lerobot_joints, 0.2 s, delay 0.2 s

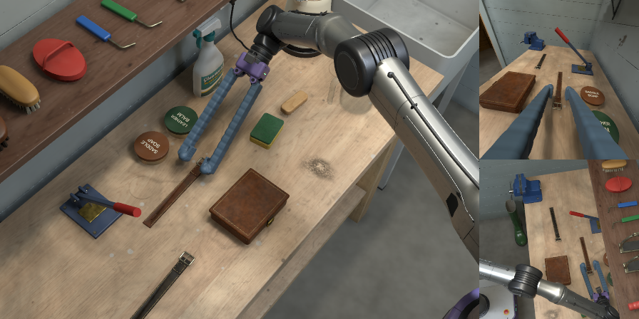R joints 25 83 45 47 88 44, 861 -57 56, -5 83 -56, 100 6 -1, 44. Torso joints 348. Camera 225 659 1478, 32 -46 -83, -77 -63 5
{"j1.pos": 25.0, "j2.pos": 82.6, "j3.pos": 45.2, "j4.pos": 46.9, "j5.pos": 88.3, "j6.pos": 44.4, "grip.pos": 23, "t1.pos": 348.3}

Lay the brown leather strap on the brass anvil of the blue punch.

{"j1.pos": 24.5, "j2.pos": 84.9, "j3.pos": 44.4, "j4.pos": 47.4, "j5.pos": 86.9, "j6.pos": 43.2, "grip.pos": 23, "t1.pos": 348.3}
